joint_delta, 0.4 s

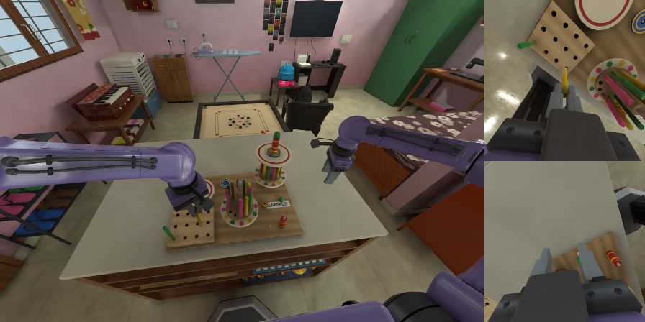R joints 148 61 23 101 -41 -88 157, 486 -398 184, 0 0 -100, -94 34 0, 48. L joints 142 28 49 120 -32 -74 116, 394 95 210, 0 0 -100, 48 -88 0, 11. Torso joints 782. Base. Camera 130 -10 661, 71 -10 -70, -14 -99 0

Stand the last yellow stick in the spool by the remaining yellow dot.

R501500500501501499501500 L452348569334583462518489 B500500500
